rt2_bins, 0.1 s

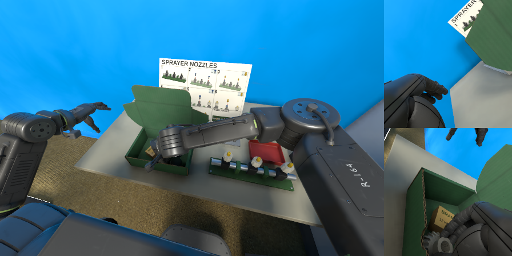R 355 194 48, 0 1 -100, 58 81 1, 18, tips 13 23 104, 18 54 106, 3 54 106, -11 48 103, -23 49 91. L 418 453 127, 42 0 -91, -91 0 -42, 81, tips 13 10 103, 18 -89 104, 3 -89 105, -11 -90 102, -24 -88 86. Base. Camera 130 20 482, 66 15 -73, 22 -98 0

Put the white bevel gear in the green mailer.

0 128 128 126 128 128 128 244 128 125 129 128 130 129 128 130 129 128 128 128 128 128 128 128 128 128 128 128 128 0 128 128 128 128 128 128 128 128 128 128 128 128 128 128 128 128 128 128
